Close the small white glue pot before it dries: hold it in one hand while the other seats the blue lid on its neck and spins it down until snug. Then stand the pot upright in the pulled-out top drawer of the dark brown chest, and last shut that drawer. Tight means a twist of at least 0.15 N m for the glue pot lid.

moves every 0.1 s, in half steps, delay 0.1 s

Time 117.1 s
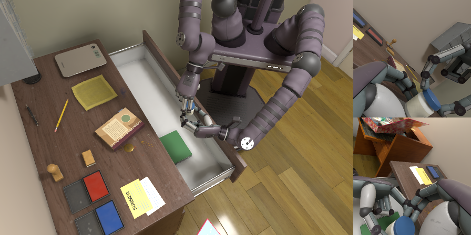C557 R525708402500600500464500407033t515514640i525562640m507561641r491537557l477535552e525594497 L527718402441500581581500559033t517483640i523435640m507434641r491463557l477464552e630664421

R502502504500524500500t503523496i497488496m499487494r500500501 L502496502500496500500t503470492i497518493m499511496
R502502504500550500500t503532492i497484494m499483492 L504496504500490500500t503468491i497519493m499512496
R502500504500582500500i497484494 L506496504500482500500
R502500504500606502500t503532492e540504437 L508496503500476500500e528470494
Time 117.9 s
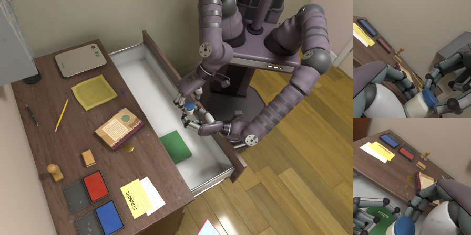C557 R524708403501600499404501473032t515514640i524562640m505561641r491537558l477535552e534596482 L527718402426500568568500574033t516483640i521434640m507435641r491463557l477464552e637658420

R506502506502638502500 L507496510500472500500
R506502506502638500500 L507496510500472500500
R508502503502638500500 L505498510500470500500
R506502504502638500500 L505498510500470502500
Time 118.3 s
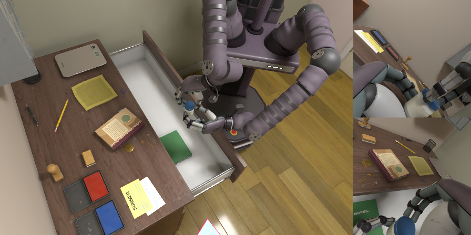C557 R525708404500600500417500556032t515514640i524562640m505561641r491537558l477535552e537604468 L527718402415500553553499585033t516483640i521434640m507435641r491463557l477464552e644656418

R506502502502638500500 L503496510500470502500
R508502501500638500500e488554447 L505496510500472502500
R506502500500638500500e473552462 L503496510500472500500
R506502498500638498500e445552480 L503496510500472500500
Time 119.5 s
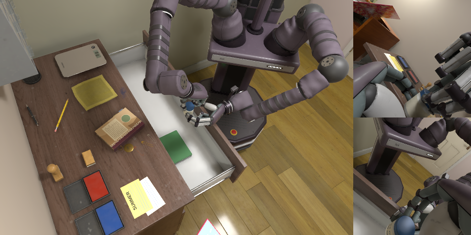C557 R526709403499600501590501543032t515515640i524562640m505561641r491537558l477535552e499630475 L527718403401500510510499599033t515482640i521434640m507434641r491463557l477464552e652663417

R498498496498640498500t501532493i497483494e430512621 L503496510498470500500
R498498498498640498500e442508622 L503496510498470500500
R498498498498636498500e454508617 L503496510500472502500
R496498498498628498500e469502602 L503496510500474502500
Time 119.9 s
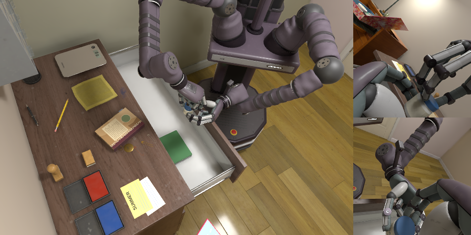C557 R526709403499600501595501467032t514515640i524562640m505561641r491537558l477535552e489631494 L527718403400501494494500600033t516482640i521434640m507434641r491463557l477464552e649665417

R496498498498618498500e483492583 L501496508500476502500
R498496498498604500500e500476562 L501496508498478502500
R500496500496590500500t505532492 L502496506498480502500
R500498500496576500500 L502498506498482502500
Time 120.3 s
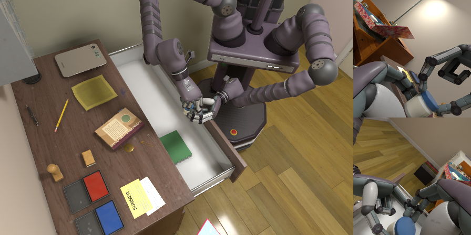C557 R526709402500600501559501419031t510515640i525561640m505561641r491537558l477535552e488627505 L527718403402500482482500598033t516482640i521434641m507434641r491463557l477464552e645668417

R500498500496558500500t509532492i496485494 L504498506500486500500
R500498500498536500500
L502498502
Rt511532492m500485492
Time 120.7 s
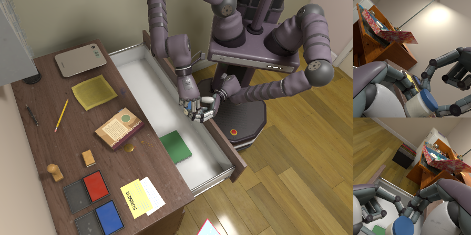C557 R525709402500600500537500407030t509515639i523561640m505559640r491537558l477535552e494618506 L527718404403501477477500597033t516482640i522434641m507434641r491463557l477464552e644670417

hold
R502498502500502500500
hold
hold
Rt512532492i497483493 Lt503469491m500514494
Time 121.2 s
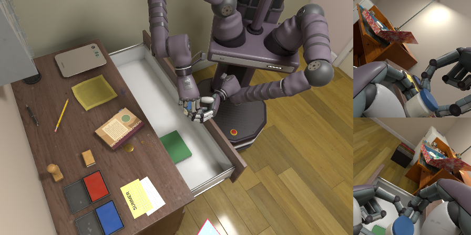C557 R525709402500600500536500407030t510515639i523562640m506559640r491537558l477535552e494618506 L527718404403501477477500597033t516482640i522434641m507434641r491463557l477464552e643670417

L502496500
hold
hold
R502498502500514500500t512533492
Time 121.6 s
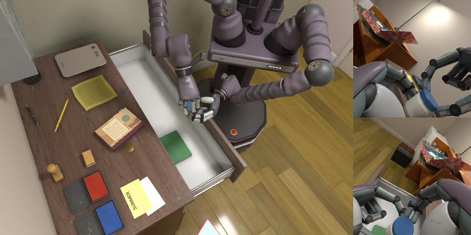C557 R525709402500600500536500407031t512515640i523562640m506559640r491537558l477535552e494618506 L527718403403501477477500597033t516482639i522434641m507434641r491463557l477464552e644669417

R502498502500524500500
R502498504500528500500
R502498504500526500500
hold
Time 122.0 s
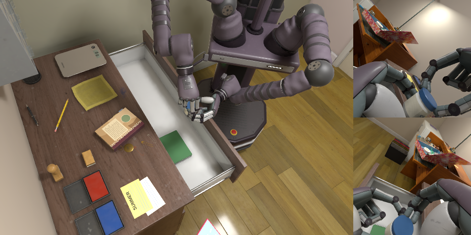C557 R525709402500600500525500403031t513515640i523562640m506559640r491537558l477535552e499613506 L527718404403500477477500597032t516481639i522434641m507434641r491463557l477464552e644669417

hold
hold
Rt510534490i497479492m500486494
R504498502498502500500t505531491i497476491m500496500
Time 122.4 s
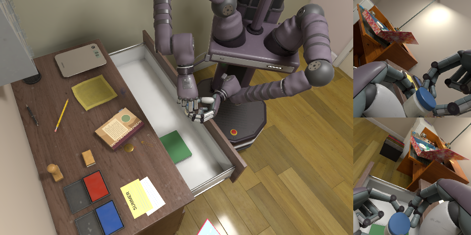C557 R525709402500600501521500402022t519519640i523563641m506549635r491537558l477535552e500611506 L527718403403500476476500597031t516481639i522435640m508434641r491463557l477464552e644669417

hold
Rt502530491m500499501
hold
Rt501515497i499487496
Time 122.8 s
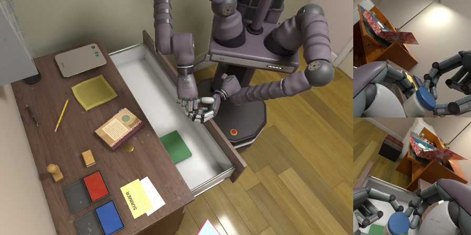C557 R525709402500600500520500402021t518520639i522564641m506548636r491537558l477535552e500611506 L527718403403500476476500597031t517481639i521435640m508434641r491463557l477464552e644670417

R506500502500498500500t501499500i500499500m500500499
Rt501497500i500502500m500502500
Rt501496500i499504500m500505500
Rt500492500i500510500m500519503r500498503l500499503 L500496502
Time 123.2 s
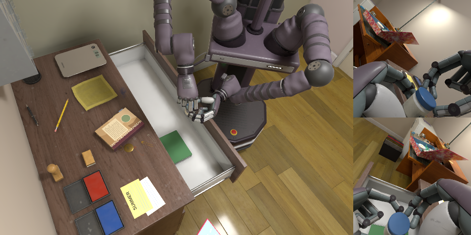C557 R525709402500600500521500402028t518515639i522566641m506550636r491537558l477535552e500611506 L527718403403500476476500597031t517481639i521435640m508434641r491463557l477464552e644670417

Rt499485499i501514499m500524503r500498506l500498505
Rt498489500i501508499m500528503r500498506l501497507
Rt498497500m501513502r500498506l500499506
Rt498503500m501503501r500498505l500499505 Lt502471492i499519493
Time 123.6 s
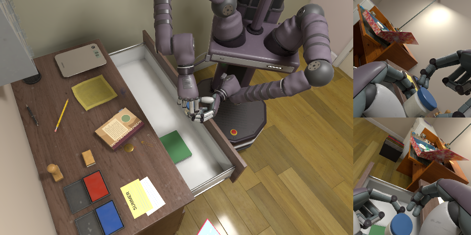C557 R525709402501600500521500402061t516503639i523578640m506581640r491534565l478532560e500611506 L527718403403500476476500597031t517481639i521435640m508435641r491463557l477464552e643670417

Rt499503500i501500500r500498504
Rm500498500r500499503
hold
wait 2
Rt500501500i500499500 L500498502500500494500t501474494i499518494m498512496
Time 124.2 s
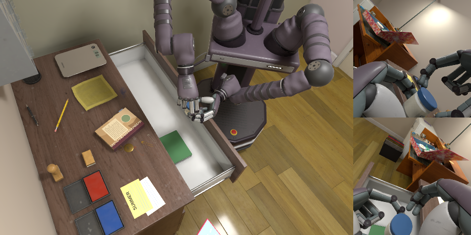C557 R525709402500600500521500402057t515506639i524578640m506578640r491532570l478532562e500611506 L527718403403501476476500597031t517481639i522435640m508435641r491463557l477464552e643670417

Rt500508500i499496500m500496500r500501498l500500499 L498498500499500488500t501476494i499517494m498511496
Rt500502500i500499500m500499500r500501500l500500501 L494496500501500484500t501477495i498516495m499510497e512498497
Rt500509499i499495499m500495499r500500498l500500498 L494496498501500482500t501478495i498514495m500509497e524516494
Rt501500500i500498500m500499500r500499501l500500501
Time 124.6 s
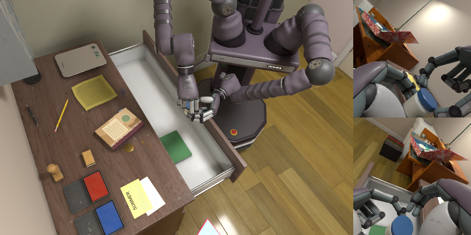C557 R525709402500600500521500402049t515511639i523575640m506575640r491533569l478532562e500611506 L526718403403508476476501597032t516482640i522436640m507435641r491463557l477464552e645669417

Rt501507499i500495499m500495499r500500498l500501498 Lt501479495m499508497
Rt500497501i501502501m500501501r500500502l500500501
Rm500502501 L500498502
Rt501496501r500500502
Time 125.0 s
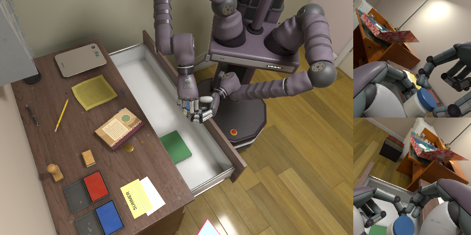C557 R525709402500600500521500402049t514510640i524574641m506574640r491532570l478532562e500611506 L526719403404511476476502597032t516482639i522436640m507435641r491463557l477464552e646670417

Rt501504500i500495500m500495500
Rt500506500m500495500 Lt502480496i499513495
Rt500505499i500494500m500495500
Rt500499499i500494500m500495500
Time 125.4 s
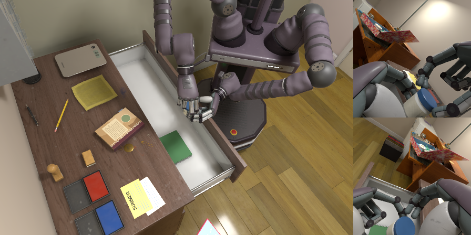C557 R525709402500600500521500402042t515512640i524569641m506569640r491532570l478532562e500611505 L526718403404511476476502597032t516482639i523436640m507435641r491463557l477464552e646670417

Rt500498500i500494500m500495500
Rt500498500i500494500m500495500
Ri500494500m500495500
Ri500494500m500495500
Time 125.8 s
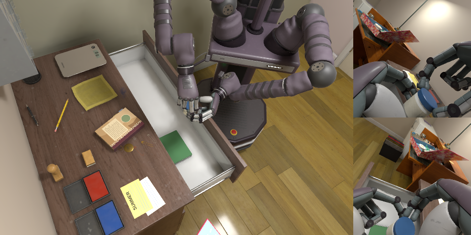C557 R525709402500600500521500402038t515509640i524562641m506562641r491532570l478532562e500611505 L526718403404511476476502597032t516483640i523436639m507435641r491463557l477464552e646670417

Ri499499500m500495500
Rt500502500i499498499m500499500 Lt501479495m500507498
Rt500511499i499494498m500497498r500500498l500500499
Rt501517498i499491497m500494497r500500496l500500497
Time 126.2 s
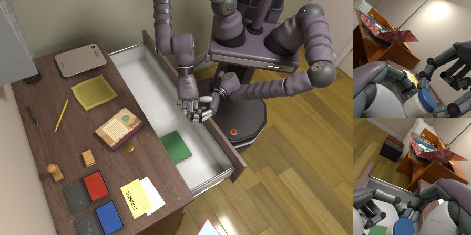C557 R525709402500600500521500402035t515510640i524560641m506560641r491532570l478532562e500611505 L526718403404511476476502597032t516483639i523436639m507435641r491463557l477464552e646670417

Rt501517498
Rt501517498i498490497m499492497r500500496l500501497
Rr500501496l500501497
Rl500501497
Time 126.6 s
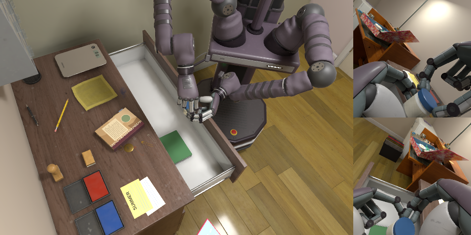C557 R525709402501600500521500402033t515511640i524559641m506559640r491533564l478532558e500611505 L526718403404511476476502597032t516483639i523436639m507435641r491463557l477464552e646670417

Rr500501497l500501497
Rt500517498r500501497l500501497
hold
Rr500501497l500501498
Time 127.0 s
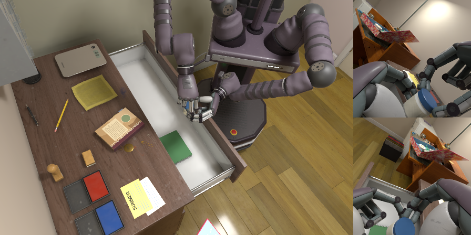C557 R525709402501600500521500402033t515511640i524559641m506559640r491534561l478534554e500611505 L526718403404511476476502597032t516483639i523436639m507435641r491463557l477464552e646670417

hold
Lt501489498i499506498m500503499
Rt500516498m500494498r500502499l499501499 Lt501500500i500501500m500501500
Lt500502500i500498500m500498500
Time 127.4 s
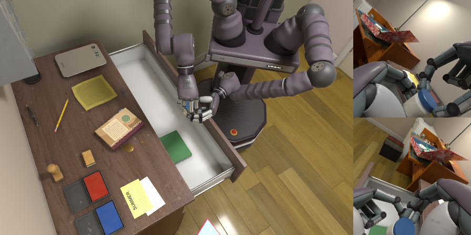C557 R525709402501600500521500402033t515511640i524559641m506559640r491535558l478535553e500611505 L526718403404511476476502597034t516484640i523436640m507435641r491463557l477464552e646670417

Lt500503500i500496500m500496500
Rt501515498 Lt500506500i500492500m500491500r500502503l500501503
Ri499491497 Lt499505500r500502506l500502505
Rt502515498 Lt499502500i501496501m499496500r500502506l500502505
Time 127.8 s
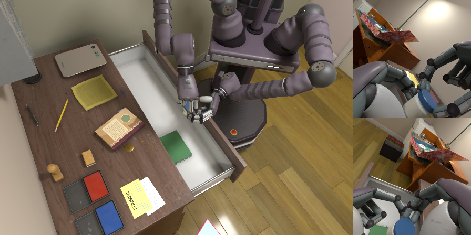C557 R525709402500600500521500402033t514511640i524559641m506560641r491537558l477535552e500611505 L526718403404511476476502597048t516490640i523428640m507427641r491465561l477465555e646670417

Lr500501507l501501505
Lr500502506l501502505
Lr500502505l501502504
L510498503t500506500i500494500m500494500l500501503
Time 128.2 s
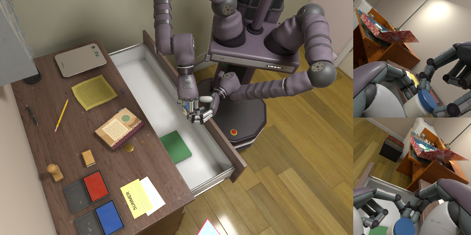C557 R525709402500600500521500402033t514511640i525559641m506560641r491537558l477535552e500611505 L526718403404511476476502597048t515490640i524427641m506426641r491468569l478468561e646670417

L527498508
R499504510500498502500 L551498513t500504500i500495500
R492518525500492502500 L575500515e558492492
R479540547500484500500 L597504512500500498500t500488500i500512500m500513500e578488493
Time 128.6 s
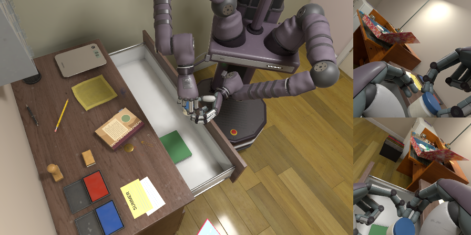C557 R525710403500600500522500403033t514511640i525559641m506560641r491537558l477535552e499611506 L532719404404511476476502597060t515495640i524421641m506420641r491468570l478468563e651669416

R467562572500476500500 L616512500502502496500i500512500m500513500e596484498
R460578589500470500500 L627520488502502494500i500512500m500513500e606474501
R456586597500468500500 L637526479501504492500t500496500i500512500m500513500e617464506
R458594593500466500500 L641530475501504492500t500497500i500512500m500512500e615466514
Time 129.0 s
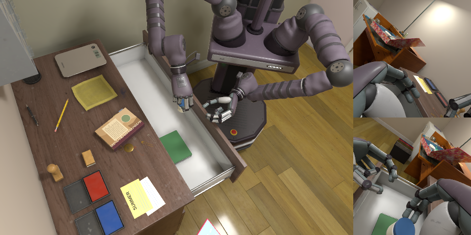C557 R518724418500600500539500408033t514511640i525559641m506560641r491537558l477535552e489623517 L554722403404515477477502597028t515483640i524440641m506441641r491468570l478468563e667666416

R461600583500466500500 L640532473503504492500t500496500i500506500m500506499e614462521
R471608570500464500500 L634536471503504492500t500490500i500504500m500503499e604466525
R478614554500466500500 L626540472503504492500t500499500e592472528
R484622537500466500500 L607554475503504492500t501494499i499505499m500505499r500499499l500500499
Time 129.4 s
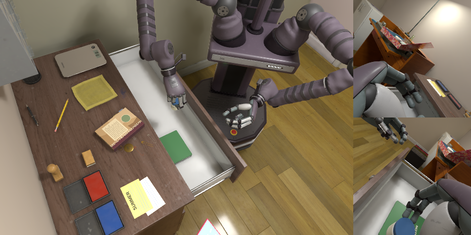C557 R513739428500600500554500416033t514511640i525559641m506560641r491537558l477535552e480643527 L573728399404519479479501598016t515476640i524445641m506445640r491468570l478468563e685660420

R491630523500466500500 L579572477503502492500t500498499i500501499m500501500r500500501l500501500
R497634512500466500500 L547594479503502492500t500491499i499503499m500502499r500500499l500500499
R500634506500466500500t503515498i497491497 L515614481503504492500t500497501i500498501m500498501r500500501l500500501
R502622504500472500500e490616473 L495616484501504492500t500497500i500501500m500501500r500499500l500499500e473582486
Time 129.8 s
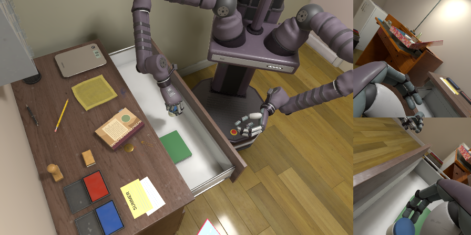C557 R511761431501600500569500428033t515511640i524559641m506560641r491537558l477535552e476664526 L583742395405524481480500598008t515470639i523448640m506448640r491468569l478468562e689665421

R504602502500478502500t503516498i498490497e497594478 L487602489501502492500t500500501i501498501m500498501r500500501l500500501e471574492
R504580502t501516498 L488572495
R502560502500494502500 L494538498i500498500
R502542502 L498516500
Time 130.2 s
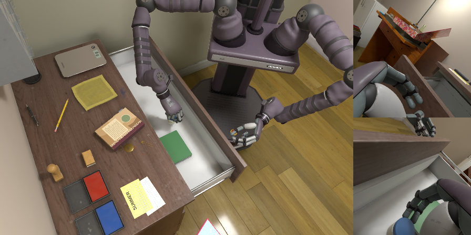C557 R512776431500600500576500435033t515511640i524559641m506559641r491537558l477535552e476677523 L581756394405527482481500598009t515470640i524446641m506446641r491468570l478468563e685675419

hold
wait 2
R500500502500500500500t502518498i497490496m501493497
Rt502520497i497489495m501492496
Rt501510499i499494498m500496498
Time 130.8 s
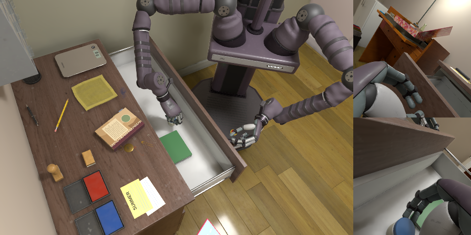C557 R511779431500600500576500435033t515511640i524559641m507559640r491537558l477535552e476679522 L581757394406527482481500598010t515470640i524446640m506446641r491468570l478468563e685675419

R500496502t499500500i501500500m499500500
Rt500498500i501502500m499502500
Rt500496500i500504500m499504500
Rt500492500i500514500m500514500r500498503l500499502
Rt500495500i499514500r500498506l500498505
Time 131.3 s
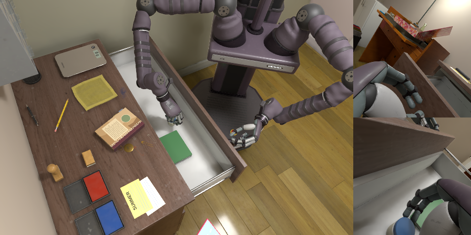C557 R511779431500600500576500435046t515505640i525566641m505567641r491536559l477535553e476679522 L581756394406527482481500598010t515470640i524446640m506446641r491468570l478468563e685675419

Rt500502500i499508499m501507500r500498506l501498505
Rt500507500r500499507l501499506
Rt500503500i500503500m500503500r500498506l501499505
R502486502l500499504
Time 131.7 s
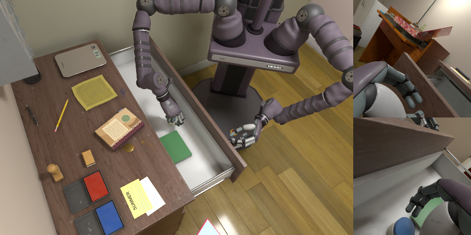C557 R511779431500600500576500435052t515508640i524575641m506575641r491533568l478533560e476679522 L581756394406527482481500598010t515470640i524446640m506446641r491468570l478468563e685675419

R502470502r500499502
R502444500
R502420500
R500398500
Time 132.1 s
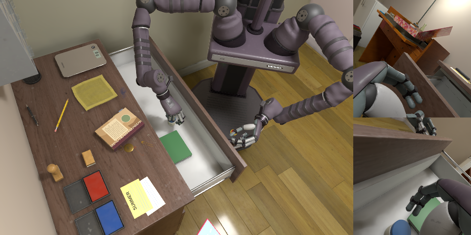C557 R511772431500600500576500435055t515507640i524577641m506577641r491532570l478532562e475674523 L581756394406527482481500598010t515470640i524446640m506446641r491468570l478468563e685675419

R502384502
R502374502
R502372502
R502370502e513424519
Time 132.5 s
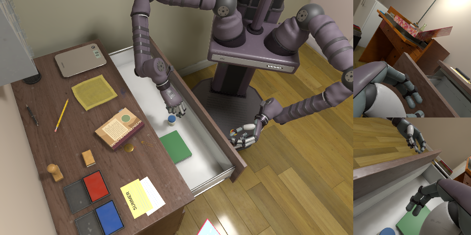C557 R511752431500600500576500435055t515507640i524577641m506577641r491532570l478532562e476660526 L581756394406527482481500598010t515470640i524446640m506446641r491468570l478468563e685675419

R504372502
R504386502
R502408502
R502440502
